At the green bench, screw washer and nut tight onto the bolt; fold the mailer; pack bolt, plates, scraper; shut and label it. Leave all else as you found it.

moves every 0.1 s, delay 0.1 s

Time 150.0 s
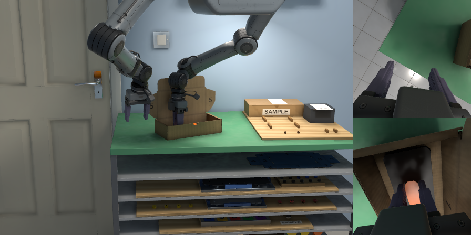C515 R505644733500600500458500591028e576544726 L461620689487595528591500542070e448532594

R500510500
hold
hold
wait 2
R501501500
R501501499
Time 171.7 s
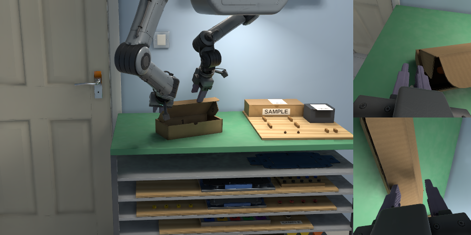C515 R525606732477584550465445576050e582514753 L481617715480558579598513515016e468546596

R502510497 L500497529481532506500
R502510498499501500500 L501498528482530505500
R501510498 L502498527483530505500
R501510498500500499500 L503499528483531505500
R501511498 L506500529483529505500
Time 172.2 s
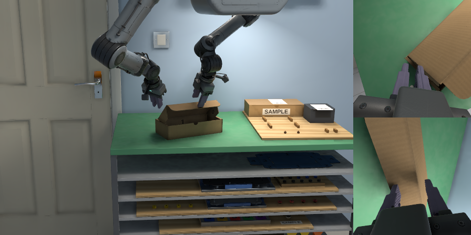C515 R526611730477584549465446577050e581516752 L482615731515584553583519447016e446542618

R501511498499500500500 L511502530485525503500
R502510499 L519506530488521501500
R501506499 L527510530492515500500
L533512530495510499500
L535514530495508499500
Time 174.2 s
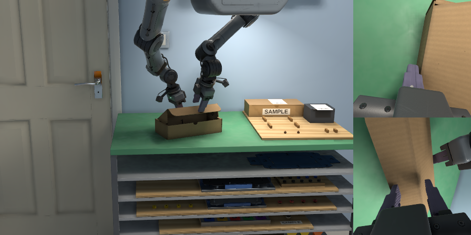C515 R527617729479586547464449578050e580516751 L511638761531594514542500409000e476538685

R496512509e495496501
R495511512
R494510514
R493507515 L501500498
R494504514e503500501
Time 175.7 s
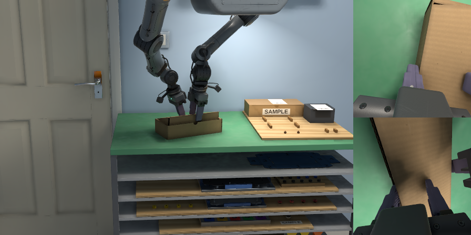C515 R524631735491598519459479589052e581515752 L511638760531594514542500409000e475539684

R504512492483500492500 L496477507
R502509496487500494507 L495470502
R501507498491500496500 L485470490
R501503499 L474475479
R501494498501500500500 L469481472
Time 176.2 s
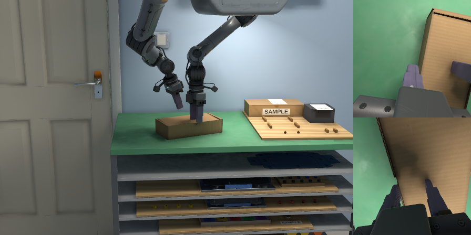C515 R525634733501600497458503591050e579516751 L506624760530594515542501409000e468539681

R501483499503500501500 L472485471499499500500
R501475500 L478491474498495502500
R501473501 L483496477496489504500
R500477500 L487498475493482506500
R500483500 L487497472491477508500
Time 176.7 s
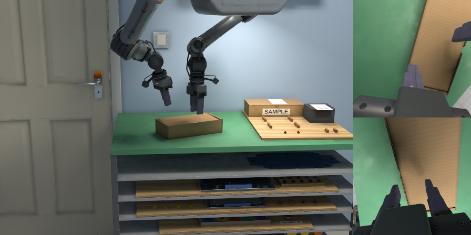C515 R526624733500600500458500591050e581511755 L494618747526595514550499413000e455542666

R500490499 L489497474490475509500
L490498477491474509500e497497502
L492498479491475509500e491490510
L491498480491477509500e486482518
L495498487494485506500e488483517
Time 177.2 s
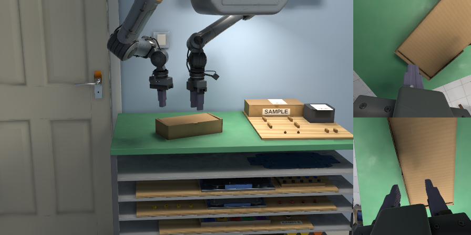C515 R526620732500600500458500591050e582509756 L487617732504600504586499449000e453542663

L497499495497494502500e494491508
hold
R500500500 L500501500
R501500501501500500490 L500500500500500500500
R516499509506502501500e513495507 L501500500
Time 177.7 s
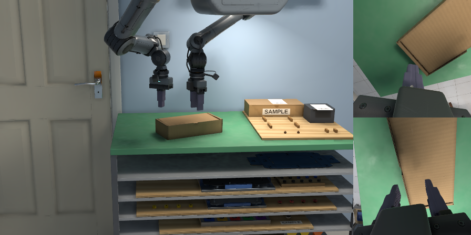C515 R526620733500600500458500591050e582508756 L486616730500600500590500457000e450537667

R537498518511504503500e530492513 L502500500e498497503
R549497524514505504500e540491514 L503500500500501500500e497496503
R549497525515505504500e540493510 L501500500
R547497523515506504500e544498506
R548497524516506504500e551503502
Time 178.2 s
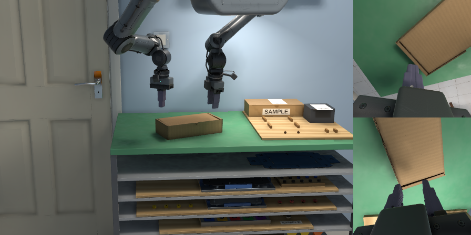C515 R544618742496598520465480591040e598505761 L486616730500600500590500456000e449536668

R550497524516505503500e559505497
R549496523515505503500e562502493
R547496523515505504500e556494492
R547497522515505504500e532483499
R539496519513504503500e510479505
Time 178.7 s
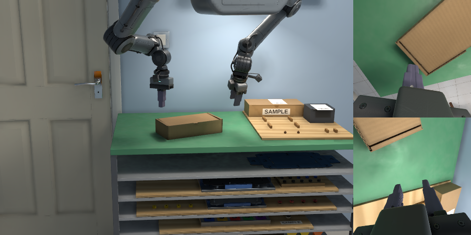C515 R574616756493586551478449583040e628505759 L487616730500600500590500456000e449536668

R526496515509503503500e511490500
R520498511507502503500e528506488
R522499509507502502500e533515482
R524498511507503502500e527516482
R527496516509503503500e520517482
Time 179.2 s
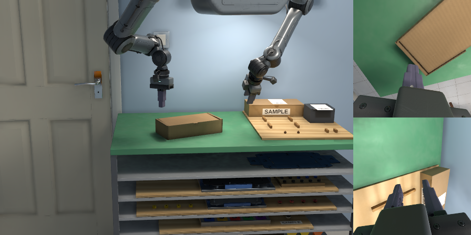C515 R588615762493577563484437576040e641503755 L487616729500600500590500456000e449536668

R534496519512503503500e516517483
R541495519514504503500e516517482
R545494521515505504500e519517478
R548494523516505504500e523516473
R549494524516505504500e523514472
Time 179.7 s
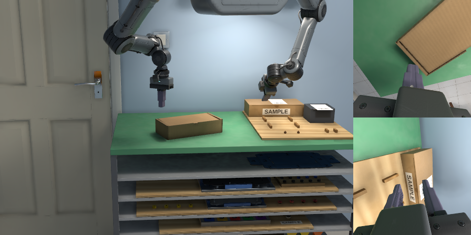C515 R611612773496559580494420559040e653511745 L486616730500600500590500456000e449536668

R539495518513504503500e517510478
R518497508
hold
hold
hold
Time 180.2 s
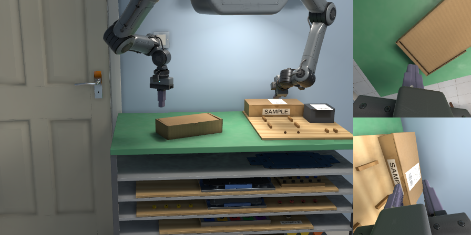C515 R624610779497547588499412547040e660515736 L486616730500600500590500456000e449536668

B498498500
B490494500
B480487500
R503501498 B470480500
B462474500
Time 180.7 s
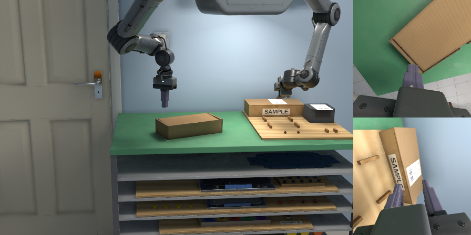C515 R629611775498547588499412547040e664515733 L492616726500600500590500456000e453536665

B455470501
B450467501
B448466500
B448466500
B450467500
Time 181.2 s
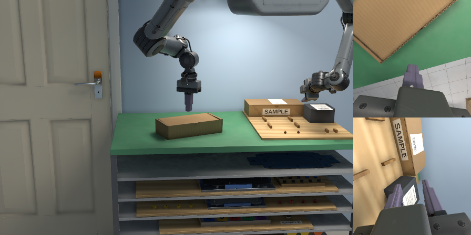C515 R656611758498547588499412547040e689515717 L519616709500600500590500456000e479536649

B453469501
B459473501
B467478500
B477485500
B487492500
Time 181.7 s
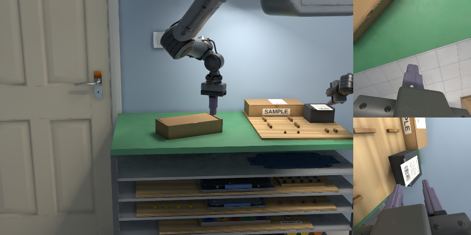C515 R680611743497547588498412547040e714515702 L542616694500600500590500457000e503536633

hold
hold
hold
hold
hold
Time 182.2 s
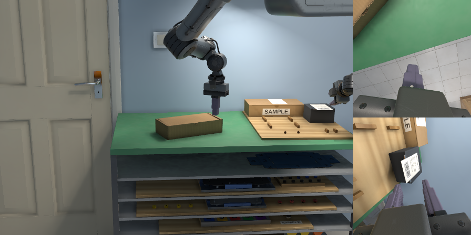C515 R681611742497547588499412547040e717515700 L543616693500600500590500457000e506536631

R500515511508500500500e489524490
R500530522515500501500e478548477
R498533519516500501500e474552470
R500527518515501500500e472547467
R502522519512501500500e472538471
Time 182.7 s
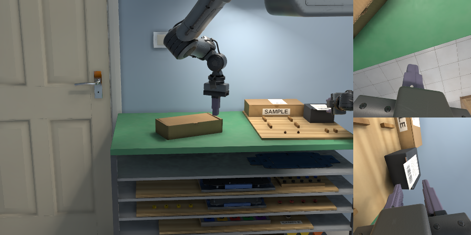C515 R681620749497531595499405531040e709531692 L543616693500600500590500457000e506536631

R501516521507500500500e477524483
R500509524503500500500
R500505527
R500503521
R500501510
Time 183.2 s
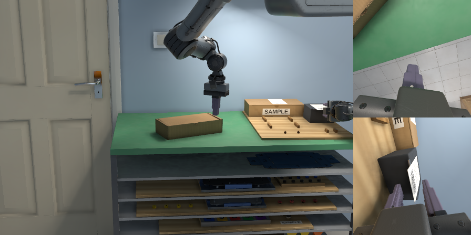C515 R681628763497519598500402519040e698543684 L544616693500600500590500457000e506536631

R500500502
hold
hold
R500500500500500500460
hold
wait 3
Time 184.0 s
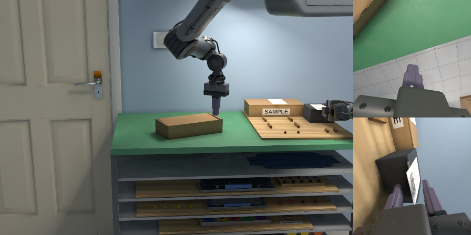C515 R681628764497519598500402519040e697543685 L544616693500600500590500457000e506536631

hold
hold
hold
hold
hold
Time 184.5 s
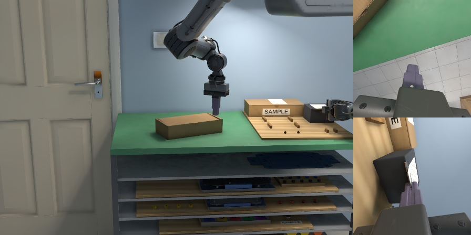C515 R681627764497517598500402517000e697543684 L544616693500600500590500457000e506536631

hold
R500497494 L513498510e505494516
R500488488 L525496521e511488531
R502476485 L531495525e515484537
R500469486 L530496523e517483536
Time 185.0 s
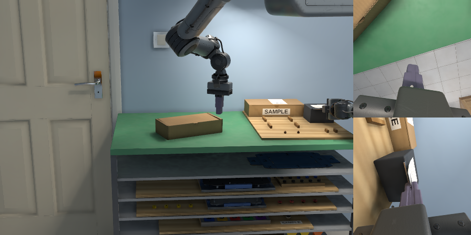C515 R681625762497519598500402519000e700541686 L549616697500600500590500457000e509534638

R489471483500499500500e521484502 L529496525e520483535
R477478479500497500500e515495493 L526496522e521483531
R465488476501495500500e506506484 L516497513e513489519
R458496475501495500500e498515478
R454501472501495501500e494518476
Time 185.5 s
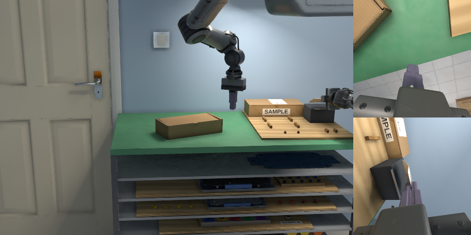C515 R673612752494519598498402519000e710535685 L564614709500600500590500456000e518525655

R454501473501494501500e491518476
R455500474501494500500e490518475
R455500473500494500500e490518473
R455501473500494500500e488517471
R455500473500494500500e486517469
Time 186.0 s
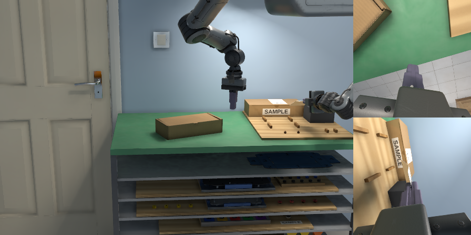C515 R647612737484519597497402519000e706545672 L563614709500600500590500457000e518525654

R455500474501495500500e484516468
R456500473501495500500e482515467
R456500473500494500500e481513466
R455500473500494501500e480511468
R456501474500494501500e477510476
